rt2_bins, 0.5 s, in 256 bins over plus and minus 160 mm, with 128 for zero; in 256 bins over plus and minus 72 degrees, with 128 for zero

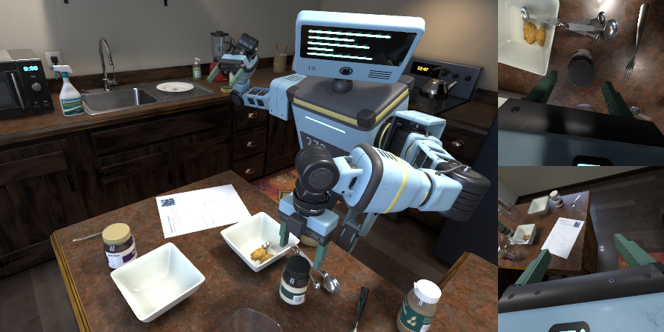R 317 -387 340, 79 25 -55, 25 -97 -9, 110. L 576 295 150, 0 -1 -100, -13 99 -1, 78. Camera 979 582 625, -56 -66 -49, -78 63 5

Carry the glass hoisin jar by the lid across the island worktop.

0 128 128 128 128 128 128 0 129 128 102 129 128 85 74
